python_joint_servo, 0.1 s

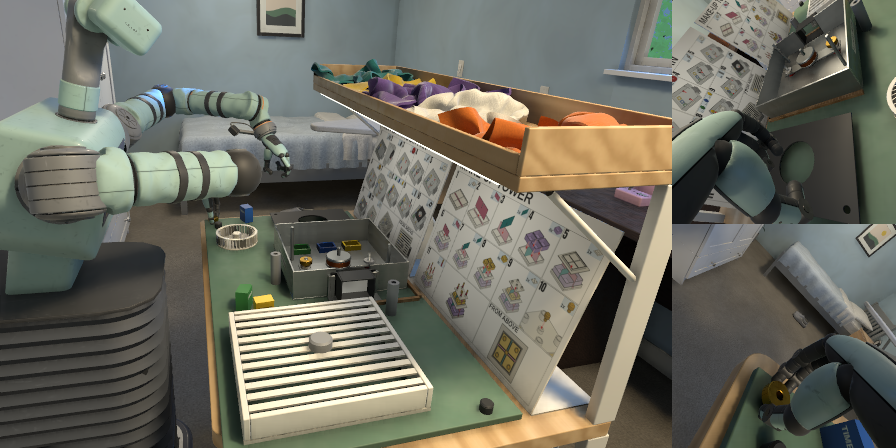R joints 106 -5 -87 80 72 -47 54, 320 312 26, 2 8 -100, 17 98 9, 21, tips 13 22 104, 18 55 105, 3 56 105. L joints 57 93 -38 114 122 -63 3, 498 285 145, 1 0 -100, -64 77 0, 19, tips 14 -17 90, 14 -61 92, 5 -36 62. Torso joints 157. Base. Camera 296 -978 521, 27 89 -37, 96 -27 4
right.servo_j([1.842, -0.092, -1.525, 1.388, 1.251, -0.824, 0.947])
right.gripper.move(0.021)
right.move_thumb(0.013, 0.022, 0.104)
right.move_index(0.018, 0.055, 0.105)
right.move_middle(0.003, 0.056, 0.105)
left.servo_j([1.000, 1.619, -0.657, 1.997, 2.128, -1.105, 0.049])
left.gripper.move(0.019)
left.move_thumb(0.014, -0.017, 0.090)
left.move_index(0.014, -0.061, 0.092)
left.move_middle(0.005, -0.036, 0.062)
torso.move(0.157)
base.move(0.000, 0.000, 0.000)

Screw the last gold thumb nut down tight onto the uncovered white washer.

right.gripper.move(0.006)
right.move_thumb(0.014, 0.031, 0.102)
right.move_index(0.018, 0.048, 0.103)
right.move_middle(0.003, 0.052, 0.104)
left.move_index(0.013, -0.061, 0.092)
left.move_middle(0.005, -0.037, 0.062)
